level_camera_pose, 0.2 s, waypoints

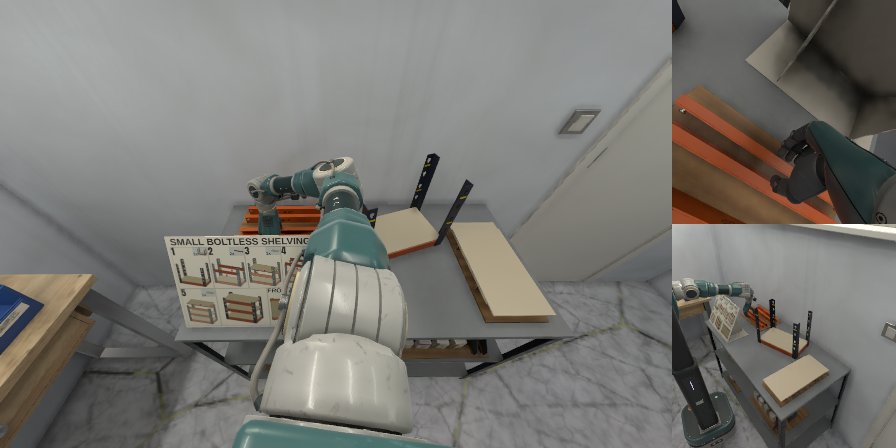R -218 670 568, 0 89 45, 1 45 -89, 28, tips 15 25 124, 21 68 125, 4 69 125, -12 69 122, -28 71 109. Base. Head -84 47. Camera 734, 0 74 68, 100 0 0
R445667392500589545501545411028t500500500i500500500m500500500r500500500l500500500 B500500500 E500500

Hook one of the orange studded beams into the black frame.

R445672392500589545501545411028t500501500m500499500r500498500l500498500
